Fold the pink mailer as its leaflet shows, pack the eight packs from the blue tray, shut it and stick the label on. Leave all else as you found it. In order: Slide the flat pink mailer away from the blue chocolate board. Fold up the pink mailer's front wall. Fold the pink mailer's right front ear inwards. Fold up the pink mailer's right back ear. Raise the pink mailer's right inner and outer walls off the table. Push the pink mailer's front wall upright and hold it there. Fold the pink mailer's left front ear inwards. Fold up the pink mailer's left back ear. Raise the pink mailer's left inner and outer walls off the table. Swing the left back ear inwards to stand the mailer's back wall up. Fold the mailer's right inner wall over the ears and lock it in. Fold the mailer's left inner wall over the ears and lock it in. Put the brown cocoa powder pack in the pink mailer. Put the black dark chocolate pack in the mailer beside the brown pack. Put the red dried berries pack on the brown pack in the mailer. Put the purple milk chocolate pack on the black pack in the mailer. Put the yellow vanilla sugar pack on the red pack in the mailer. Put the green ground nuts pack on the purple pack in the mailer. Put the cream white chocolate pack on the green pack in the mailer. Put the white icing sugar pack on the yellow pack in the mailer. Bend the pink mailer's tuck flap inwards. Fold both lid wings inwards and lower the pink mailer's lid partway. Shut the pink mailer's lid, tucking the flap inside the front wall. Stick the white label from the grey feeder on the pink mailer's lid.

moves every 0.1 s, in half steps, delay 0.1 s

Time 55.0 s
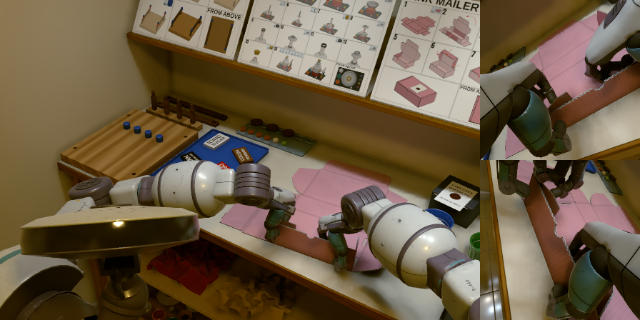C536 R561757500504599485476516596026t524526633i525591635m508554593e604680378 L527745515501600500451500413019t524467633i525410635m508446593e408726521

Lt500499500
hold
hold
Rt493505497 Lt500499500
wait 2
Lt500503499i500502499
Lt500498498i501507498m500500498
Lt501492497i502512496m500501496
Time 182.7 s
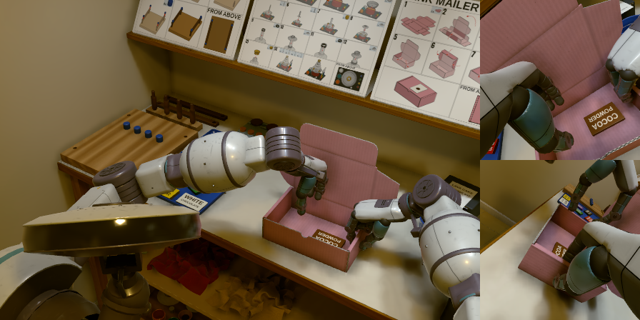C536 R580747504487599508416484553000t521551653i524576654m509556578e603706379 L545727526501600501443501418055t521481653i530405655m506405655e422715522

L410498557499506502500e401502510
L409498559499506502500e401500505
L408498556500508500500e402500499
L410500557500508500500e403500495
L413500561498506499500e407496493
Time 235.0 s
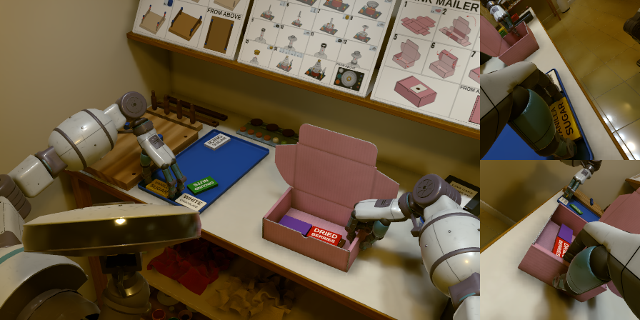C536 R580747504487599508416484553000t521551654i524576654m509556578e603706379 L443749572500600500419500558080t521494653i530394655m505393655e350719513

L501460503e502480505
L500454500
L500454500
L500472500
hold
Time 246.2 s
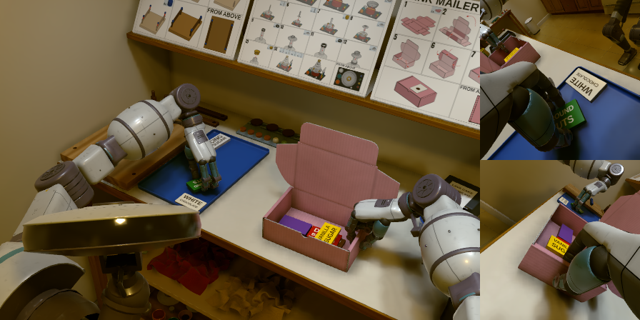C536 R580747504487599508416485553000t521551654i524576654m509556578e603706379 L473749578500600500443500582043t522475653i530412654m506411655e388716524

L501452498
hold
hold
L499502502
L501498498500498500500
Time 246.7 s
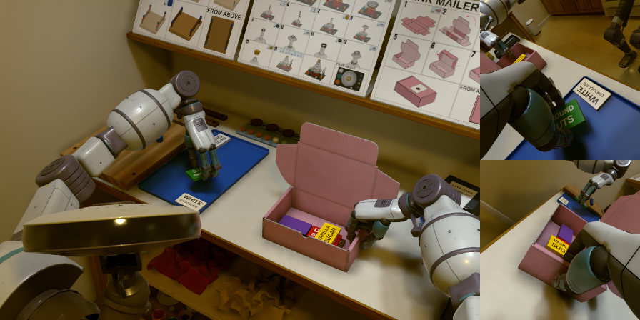C536 R580747504487599508416484553000t521551654i524576654m509556578e603706379 L473739578500600500443500582043t522475653i530412654m506411655e390712524

L513492489500484500500e482498500
L525488477500470500500
L531484471500464500500
L533484472500462500500
L533484472499462497500
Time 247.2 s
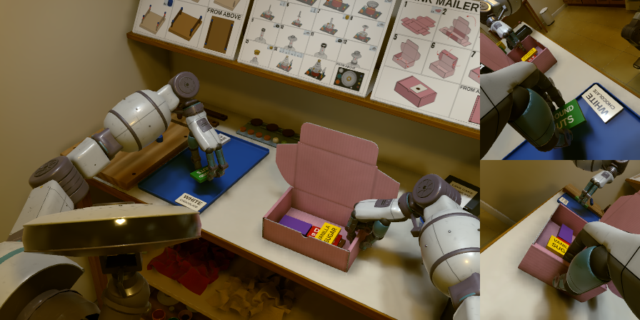C536 R580747504487599508416484553000t521551654i524576654m509556578e603706379 L477737574499600500429499570043t522475653i530412654m506411655e385713524

L531486471499462497500
L531486471501462498500
L533482472501464498500
L533482472499464497500e473496495
L531484471499462497500
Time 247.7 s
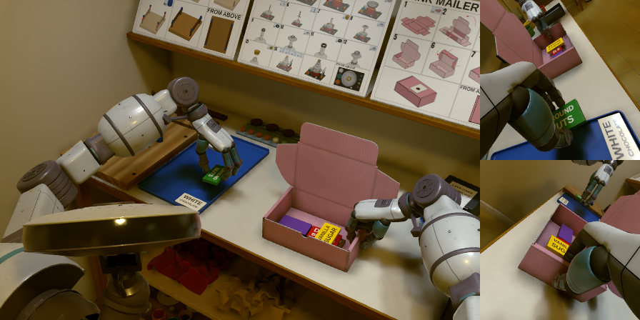C536 R580747504487599508416484553000t521551654i524576654m509556578e603706379 L485733567499600500410499544043t522475653i530412654m506411655e377715522

L531486471501462498500
L531486471501462498500
L533484472498462499500
L533484470498464499500
L535486471501464498500
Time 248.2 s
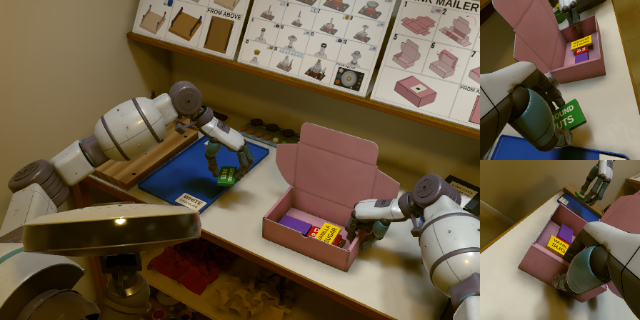C536 R580747504487599508416484553000t521551654i524576654m509556578e603706379 L493729560499600500401499511043t522475653i530412654m506411655e373714522

L536486469503464499500
L541488467501464498500
L549492467501464498500e521490506
L556498466500462500500e534490508
L561498464500462500500e545494509
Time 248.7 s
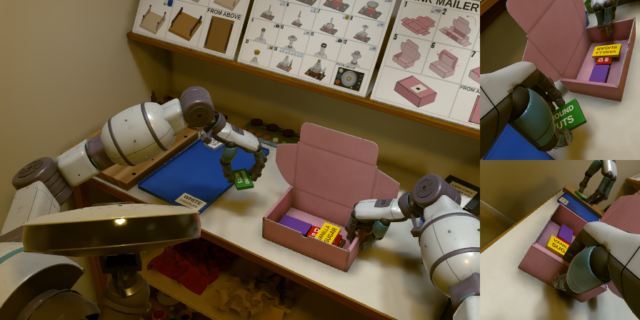C536 R580747504487599508416484553000t521551654i524576654m509556578e603706379 L505725550500600500404500473043t522475653i530412654m506411655e376712523

L565500461500464500500
L565502461502464501500
L567500462503464499500
L567502462503462499500
L567502462502462501500e581492504
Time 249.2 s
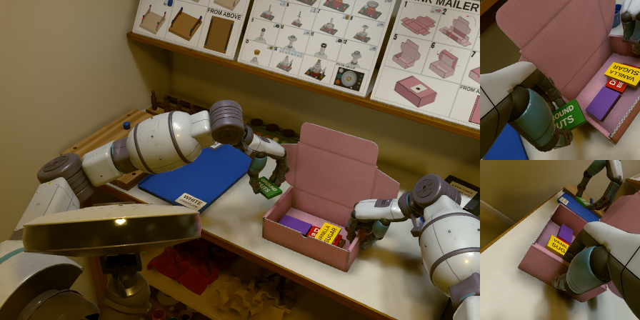C536 R580747504487599508416485553000t521551654i524576654m509556578e603706379 L520725541500600499417499444043t522475653i530412654m506411655e392711525

L565504461502464501500e583490500
L561506464502466501500e583494496
L555516467500470500500e578498493
L538540479500480500500
L519564489502490501500
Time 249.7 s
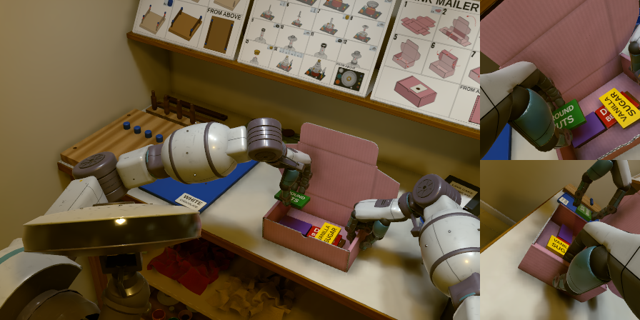C536 R580747504487599508416484553000t521551654i524576654m509556578e603706379 L539727531501600500443500418043t522475653i530412654m506411655e414710524

L505574498500496500500
L503570499
L500554500500500500500e491524495
L500536500e492512498
L500518500
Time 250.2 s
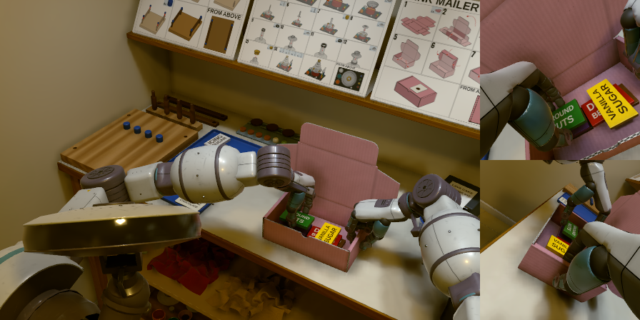C536 R580747504487599508416485553000t521551654i524576654m509556578e603706379 L541743529500600499447500415043t522475653i530412654m506411655e416718523

L500508500
hold
hold
Lt500495499i500503499m500502499
L500494500t501500500i500501500m500501500
L500474500t500501500i500499500m500499500
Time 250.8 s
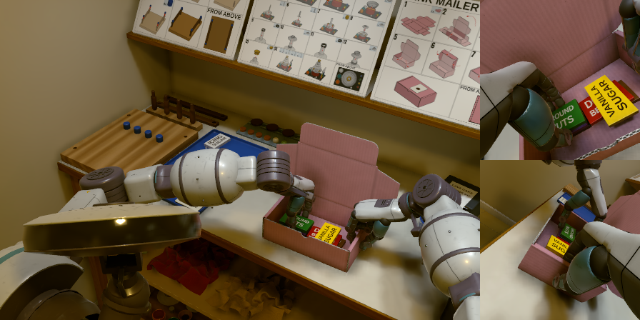C536 R580747504487599508416484553000t521551654i524576654m509556578e603706379 L541746529500600500447500415043t522475653i530412654m506411655e415719523

L500452500
L496428503500502500500t499500500i500499500m500498500
L487416507500504500500t500501500i500498500m500498500e497454510
L464430522500514500500t500504500i500495500m500495500e462458512
L436460537500526500500t500503500
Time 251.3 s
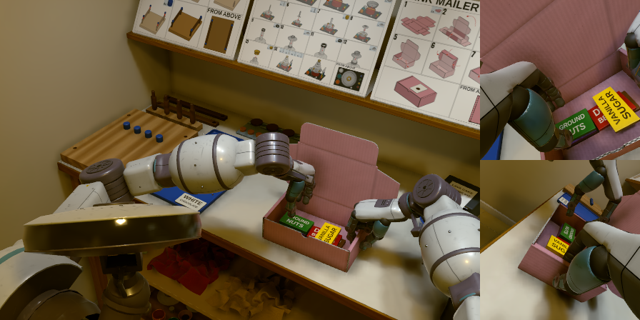C536 R580747504487599508416484553000t521551654i524576654m509556578e603706379 L541734530500600500446500416047t522477653i530410654m506409655e416712524

L415482551500534500500
L405494557498538499500
L404498556497540501500
L402498555497540501500e388498490
L404502552498538499500e397498485
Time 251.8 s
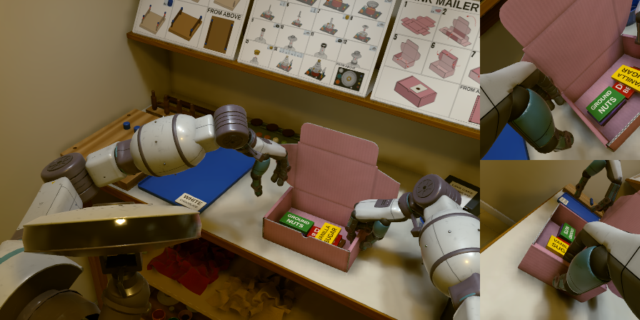C536 R580747504487599508416484553000t521551654i524576654m509556578e603706379 L521726541500600501425500434054t522480653i530405654m506405655e390711525

L406506546498538499500e404502482
L409516537498540499500e416506479
L411520529498540499500e422506478
L415526521497538501500
L416530515497538501500
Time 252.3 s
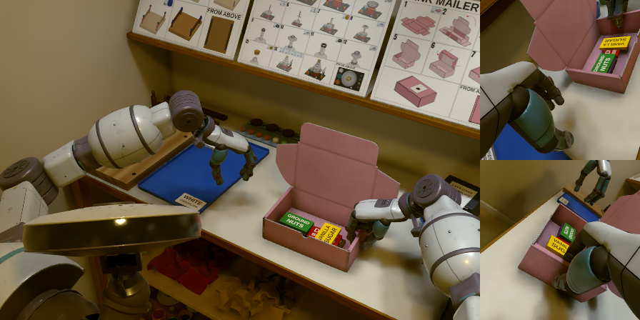C536 R580747504487599508416484553000t521551654i524576654m509556578e603706379 L494727553500600501405501469054t522480653i530405654m506405655e365711520

L418530514497540501500
L417530513499540502500
L417532513499538502500
L422530512497536501500
L451520508497522501500
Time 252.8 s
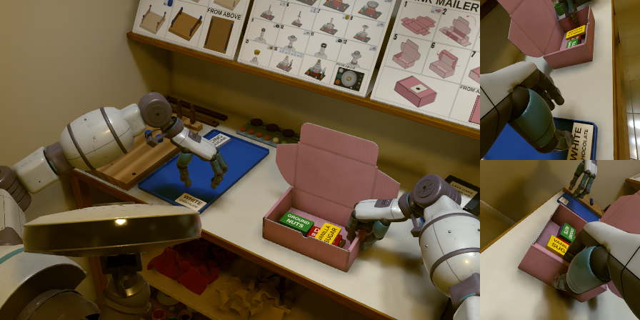C536 R580747504487599508416484553000t521551654i524576654m509556578e603706379 L472735556500600501400500505054t522480653i530405654m506405655e350713514

L484510505499508502500
L500504500499502502500
hold
Li499499500m500499500
L501504503500502500500t500504500i499495500m500496500e504496502
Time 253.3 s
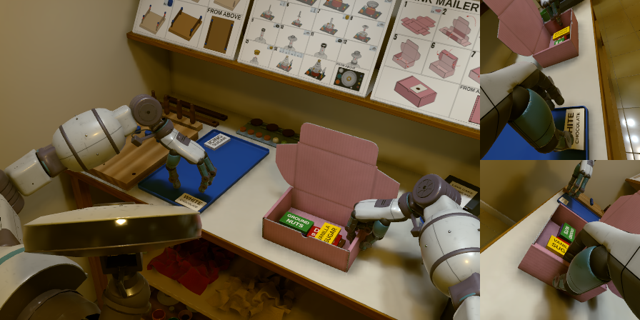C536 R580747504487599508416484553000t521551654i524576654m509556578e603706379 L466737557500600500401500516054t522480653i530405654m506405655e347714512

L504508505500506500500t500508500i500492500m500492500e507496504
L504510505499508502500t500510500i500490500m500490500
L504512505499508502500t500511500i500489500m500489500
L504510505500508500500t500511500i500489500m500489500
L504510505500508500500t500511500i500489500m500489500
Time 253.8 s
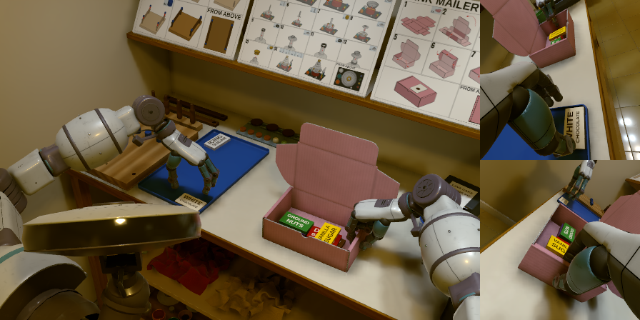C536 R580747504487599508416484553000t521551654i524576654m509556578e603706379 L466739558500600500402500520072t521488653i530396655m506395655e349714513

L504510505502508501500t500511500i500490500m500490500
L504512505502508501500
L504510505500510500500
L504510505500508500500
L506510505499508502500
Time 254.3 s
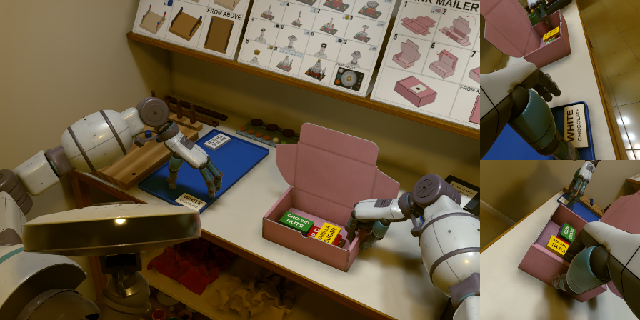C536 R580747504487599508416485553000t521551654i524576654m509556578e603706379 L467742559500600500404500529104t521504653i530380655m506380655e352716514

L504510505499508502500
L504510505500508500500
L504510505502508501500
L504510505502508501500
L504512505500508500500
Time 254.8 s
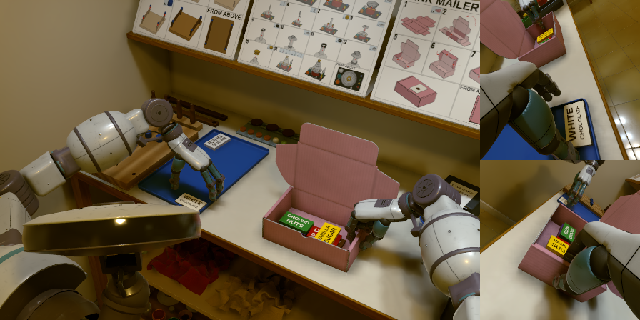C536 R580747504487599508416485553000t521551654i524576654m509556578e603706379 L469745560499600500407499536104t521505653i530380655m506380655e355717515

L503516504
L501522503499502502500
L502526501
L502526501
L500516500
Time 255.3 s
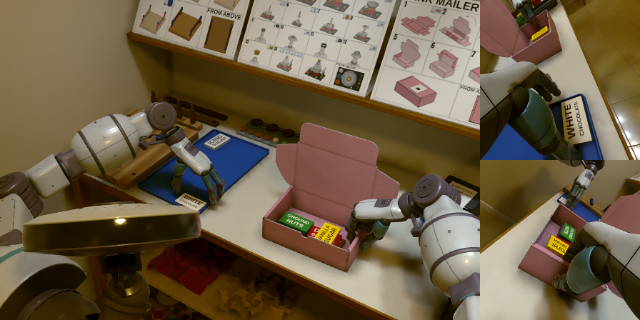C536 R580747504487599508416485553000t521551654i524576654m509556578e603706379 L469749561498600500408499540104t521505653i530380655m506380655e357719515

hold
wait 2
Lt500499500i500501500m500501500
Lt500496500i500505500m500504500
hold
Lt500496500i500505500m500504500
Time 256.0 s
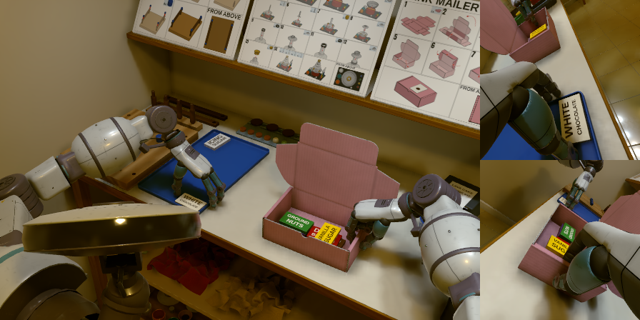C536 R580747504487599508416484553000t521551654i524576654m509556578e603706379 L469752561498600500408498539101t521503654i530382655m506381655e357720515

Lt500496500i500505500m500499500
Lt500496500i500505500
Lt500497500i500505500
Lt500497500i501500500
Lt500497500i500499500
